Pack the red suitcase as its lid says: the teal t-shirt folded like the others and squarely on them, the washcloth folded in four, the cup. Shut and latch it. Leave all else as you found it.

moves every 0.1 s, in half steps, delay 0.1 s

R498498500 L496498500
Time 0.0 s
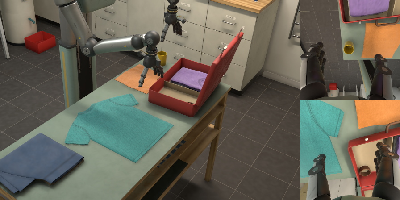C534 R512754672500600500565500576126t500425645i523574647m500574647r477574647e430726700 L542735767500600499435500424126t500576645i523426647m500426647r477426647e552637834

B500496501
B501484505
B502469509
B502456513
B502447515
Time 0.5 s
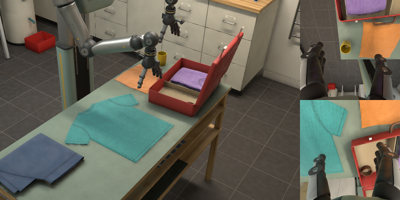C534 R507754666499600500563501577126t500425645i523574647m500574647r477574647e425726691 L535736761500600499437499422126t500576645i523426647m500426647r477426647e544636827

B503443517
B503444517
B503449515
B502459512
R500498504 L502500504 B502472509
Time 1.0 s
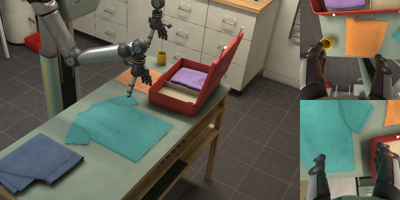C534 R496754648500600500559500581126t500425645i523574647m500574647r477574647e414725672 L519735745500600500441500419126t500576645i523426647m500426647r477426647e526637814

B501487504
hold
hold
hold
hold
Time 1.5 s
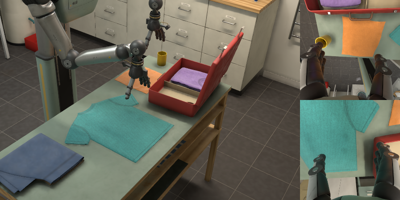C534 R495754646500600500558500581126t500425645i523574647m500574647r477574647e411726666 L517736744500600499442499418126t500576645i523426647m500426647r477426647e521637810

hold
hold
hold
hold
R502496498500502500500t500501500i500499500m500499500r500499500 L494500494500502500500t500499500i500501500m500501500r500501500
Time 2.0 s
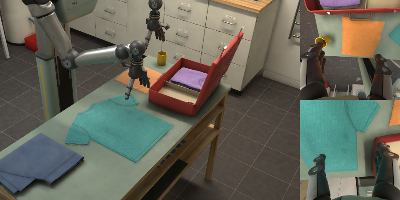C534 R494754645500600500558500581126t500425645i523574647m500574647r477574647e411726666 L516735743500600500442500418126t500576645i523426647m500426647r477426647e521637810

R506496494500506500500t500503502i500498501m500498501r500498501 L490500484500504500500t500496502i500502501m500502501r500502501
R510496490500508500500t500511504i500494502m500494502r500494502 L486502476500506500500t500489504i500506502m500506502r500506502
R512496488500508500500t500502500i500498500m500498500r500498500 L484502472500506500500t500498500i500503500m500503500r500503500
R512494488500508498500t500502498i500497499m500497499r500497499 L484502472500506500500t500498498i500503499m500503499r500503499
R514492488500508498500 L484504470500506500500t500502499i500498499m500498499r500498499
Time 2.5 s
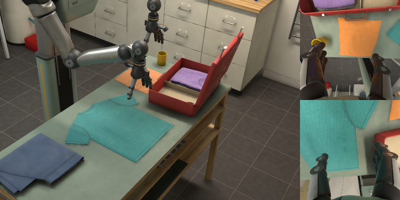C534 R498753643500600500563500578121t500431647i523569648m500569648r477569648e414724665 L514736737500600500439500421121t500570647i523431648m500431648r477431648e523636805

R516492488500510500500t500501498i500497499m500497499r500497499 L482504468500508500500t500492502i500503501m500503501r500503501
R518492488500512500500t500503499i500496499m500496499r500496499 L480504464500508500500t500500499i500502500m500502500r500502500
R520494486500512500500t500504500i500496500m500496500r500496500 L478506462500508500500t500498499i500504500m500504500r500504500
R520494484500514500500t500504500i500495500m500495500r500495500 L478506460500510500500t500499498i500504499m500504499r500504499
R520492482500514498500t500503500i500495500m500495500r500495500 L478506458500510498500e512494444
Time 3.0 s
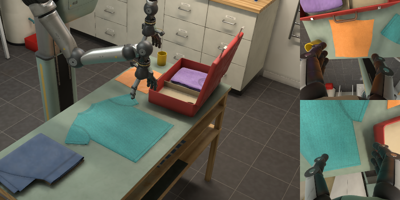C534 R504752639499600500572500570112t500434645i523564647m500564647r477564647e420720662 L509738727500600500432500427115t500567646i523435647m500435647r477435647e527636790

R522492484500514498500t500504500i500495500m500495500r500495500 L476506456500510500500t500496499i500504499m500504499r500504499e510494440
R522492484500514500500t500507500i500495500m500495500r500495500 L476504456500510500500t500494500i500504500m500504500r500504500
R524492482500516500500t500504500i500495500m500495500r500495500 L476506456498510500500t500491500i500506500m500506500r500506500
R524494482500516500500t500506500i500495500m500495500r500495500 L476506454498512500500t500491500i500505500m500505500r500505500
R524492482498516498500t500507500i500495500m500495500r500495500 L474506452500512500500t500492500i500506500m500506500r500506500
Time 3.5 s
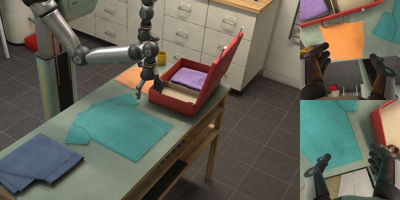C534 R511750635499600500581500559098t500440645i523556646m500556646r477556646e427715659 L503740715500600500425500434099t500559645i523442647m500442647r477442647e529636774

R524492482498516498500t500509500i500495500m500495500r500495500 L474506452500512500500t500493500i500505500m500505500r500505500
R524494482500518500500t500509499i500495500m500495500r500495500 L474506452500510500500t500494500i500506500m500506500r500506500
R524494482500518500500t500508499i500495500m500495500r500495500 L474508454500510500500t500494500i500505500m500505500r500505500
R524494482500516498500t500507500i500494500m500494500r500494500 L476508454500512500500t500494500i500506500m500506500r500506500
R524494484500516498500t500507500i500495500m500495500r500495500 L476506454500512500500t500494500i500505500m500505500r500505500e490502442
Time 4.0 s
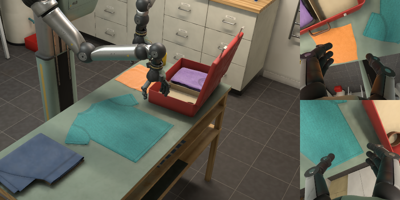C534 R518749630499600500589500546081t500451645i523549646m500549646r477549646e432710657 L498742703500600500419500441085t500551645i523449647m500449647r477449647e529637761

R524494484500518500500t500507500i500494500m500494500r500494500 L476506454498510500500t500493500i500506500m500506500r500506500e490500448
R524494484500518500500t500507500i500495500m500495500r500495500 L476506456498510498500t500493500i500505500m500505500r500505500
R522494484500516498500t500506500i500494500m500494500r500494500 L476506458500510498500t500494500i500506500m500506500r500506500
R520496486498516498500t500504500i500495500m500495500r500495500 L478506458500510500500t500494500i500505500m500505500r500505500
R520494486498514500500t500504500i500494500m500494500r500494500 L480504460500510500500t500494500i500506500m500506500r500506500
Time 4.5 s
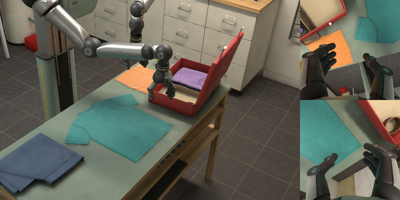C534 R525748625500600500595500530063t500460645i523541646m500541646r477541646e440701654 L492745689500600500413500450067t500542645i523457646m500457646r477457646e525638744

R520494486500514500500t500505500i500495500m500495500r500495500 L480504462500510500500t500496500i500505500m500505500r500505500
R520496488500514498500t500505500i500495500m500495500r500495500 L480506464500508500500t500495500i500505500m500505500r500505500
R516496488500514498500t500505500i500495500m500495500r500495500 L482506468498508500500t500495499i500505500m500505500r500505500
R514496488500512500500t500505500i500495500m500495500r500495500 L482504470498508500500t500495499i500505500m500505500r500505500
R512496490500512500500t500505500i500495500m500495500r500495500 L484502472500506500500t500495500i500505500m500505500r500505500
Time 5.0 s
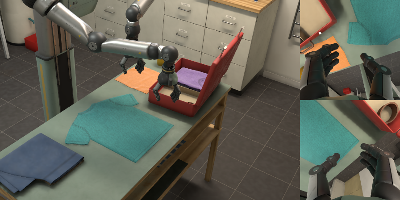C534 R531748622500600500598500518052t500465645i523534646m500534646r477534646e445693653 L488746681500600500410500457055t500536645i523464647m500464647r477464647e522640735

R512496492498510498500t500505500i500495500m500495500r500495500 L486502474500506500500t500495500i500505500m500505500r500505500
R510496494498510498500t500505500i500495500m500495500r500495500 L488502478500506500500t500495500i500505500m500505500r500505500
R506496496500508500500t500504500i500495500m500495500r500495500 L488502484t500498500i500501500m500501500r500501500
R502496498t500506499i500497500m500497500r500497500 L492500492t500492498i500504499m500504499r500504499
Rt500501500i500499500m500499500r500499500 Lt500499500i500501500m500501500r500501500
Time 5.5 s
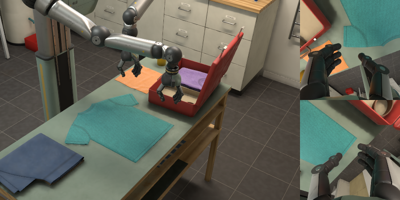C534 R534747620500600500600500510037t500472645i523527646m500527646r477527646e450685652 L484747674500600500408500461042t500530645i523470646m500470646r477470646e519641728

Rt500504499i500498500m500498500r500498500 L498498500t500497500i500502500m500502500r500502500
Rt500499500i500499500m500499500r500499500 Lt500492498i500505499m500505499r500505499
Lt500502500i500501500m500501500r500501500
hold
hold
R490496502 L496498502t500503501
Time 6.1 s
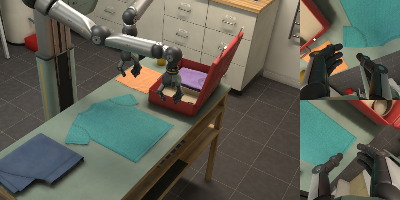C534 R534747620500600500600500510035t500473645i523526646m500526646r477526646e450685652 L484747674500600500408500461037t500527644i523473646m500473646r477473646e518641728

hold
hold
hold
hold
R496500502 L498502502
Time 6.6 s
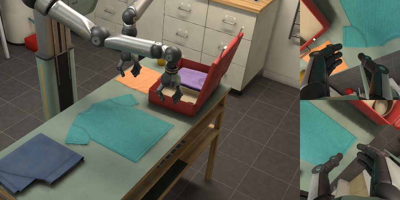C534 R534747620500600500600500510036t500472645i523526646m500526646r477526646e449686652 L484747674500600500408500461040t500530645i523472646m500472646r477472646e518641728

R496510502e504508500 L498512502e500512500
R494526502e504524500 L498526500e500528500
R494540500e504532498 L498540500500502500500e500542500
R498548500e504530498 L500550500e500548498
R496548500e504532498 L498550502e500548498
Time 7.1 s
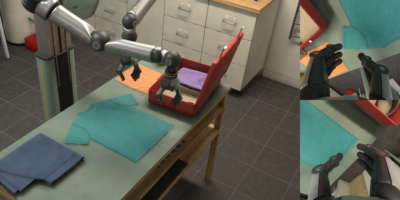C534 R534756620500600500600500510036t500472645i523526646m500526646r477526646e449694652 L484756674500600500408500462040t500530645i523472646m500472646r477472646e518649728

R496542502e504532500 L498544502e500546500
R496536502e504532500 L498538502e500544500
R496538502e504534498 L498540502e500544500
R496542502e504536498 L498544500e500546500
R496542500e504536498 L498542500e500546500
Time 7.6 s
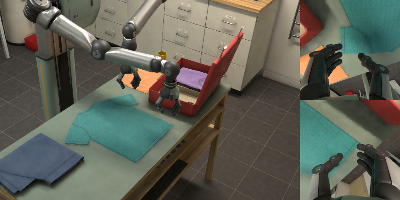C534 R534768620500600500600500510036t500472645i523526646m500526646r477526646e449706653 L484768674500600500408500462040t500530645i523472646m500472646r477472646e518661728

R496540500e504536498 L498540500e500544500
R496532500e502538498 L498534502e500540502
R494518502e502526498 L498520502e500528502
R494506502
L498500500
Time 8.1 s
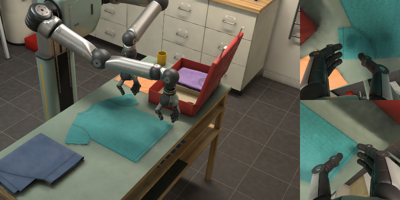C534 R534776620500600500600500510036t500472645i523526646m500526646r477526646e449715652 L484776675500600500408500462040t500530645i523472646m500472646r477472646e518669728

hold
hold
hold
R496504502 L498504500
R496508502 L498510500
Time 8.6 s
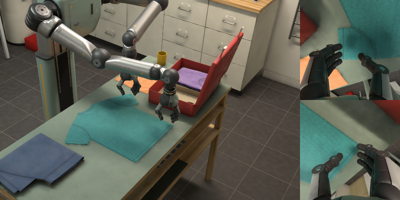C534 R534776620500600500600500510036t500472645i523526646m500526646r477526646e449715653 L484776674500600500408500462040t500530645i523472646m500472646r477472646e518670728

R496514500 L498514502
R498516500 L500518502
R498520502 L500520500
R496520502 L498520500
R496520500 L498520500
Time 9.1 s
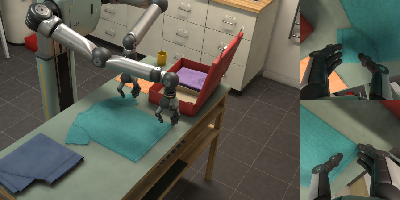C534 R534781620500600500600500510036t500472645i523526646m500526646r477526646e450713652 L485781674500600500408500462040t500530645i523472646m500472646r477472646e518672728

R496518500 L498520500
R496514502 L498516500
R496510502 L498512500
R494504502500500498500
hold
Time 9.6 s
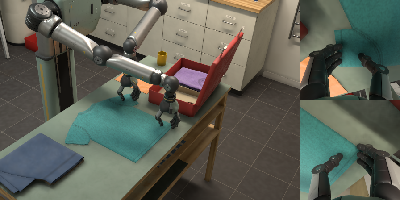C534 R535785619500600500600500510035t500472645i523526646m500525646r477526646e451710652 L485785674500600500408500462040t500530645i523472646m500472646r477472646e518676727

hold
Rm500501500
Rt500500501m500501501
Rm500502501 Lt500499500i500500501m500500501
Lr500500501
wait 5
R494504502 L498504502i500499500
R494506502t500502500i500499500m500499500r500499500 L498508502t500498500i500502500m500502500r500502500
R492506502t500504499 L496508500t500497499i500502499m500503499r500503499
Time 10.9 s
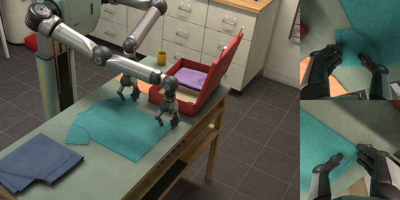C534 R534785620500600500600500510035t500473645i523526646m500525647r477526646e451711652 L484785674500600500408500462039t500529645i523472647m500472647r477472647e518676727

Rt500509497i500496499m500496499r500496499 L494506500500500500500t500491498i500505499m500505499r500505499
R490506500t500516495i500492498m500492498r500492498 L494506500t500484495i500509498m500509498r500509498
R488506500t500521492i500489497m500488497r500489497 L494506500t500479493i500512497m500512497r500512497
R488504500t500518494i500490498m500489498r500490498 L492504500t500482494i500511498m500511498r500511498
R488502500t500513495i500492498m500491498r500492498 L492502500t500487495i500509498m500509498r500509498
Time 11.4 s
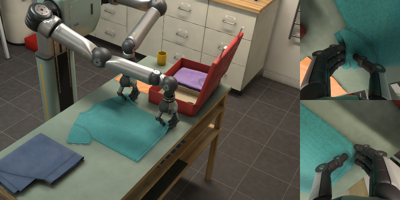C534 R533786619501600500600499510006t500491639i523515644m500515644r477515644e450714652 L484786674501600500408501462009t500511639i523484644m500484644r477484644e517676726

R488500500t500508498i500494499m500493499r500494499 L492502498t500492498i500507499m500507499r500507499
R488498502t500504500i500495500m500495500r500495500 L492500498t500496500i500505500r500505500
R490498502t500501501 L492500500t500498501m500504500
R490500500t500501501i500497500r500497500 L492500500t500496500i500504500m500506499r500504500
R490500500t500501501i500498500m500496500r500498500 L492500500
